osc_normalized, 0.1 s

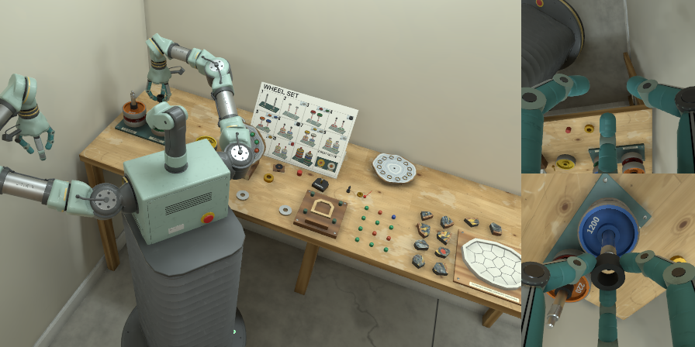R 626 -174 202, 0 0 -100, -75 66 0, 26, tips 0 -21 146, 19 10 146, -19 10 146. L 356 333 311, 0 0 -100, 50 87 0, 42, tips 0 29 146, 25 -15 147, -25 -15 147. Base. Camera -946 373 1409, 59 -41 -70, -49 -87 10

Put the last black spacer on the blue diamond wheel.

[-0.001, 0.000, -0.024, 0.000, 0.000, 0.000, 0.84, 0.000, 0.000, 0.000, 0.000, 0.000, 0.000, 0.000, 0.000, 0.000, 0.001, 0.002, -0.001, 0.000, 0.000, 0.000, 0.42, 0.000, 0.000, 0.000, 0.000, 0.000, 0.000, 0.000, 0.000, 0.000, 0.000, 0.000, 0.000]
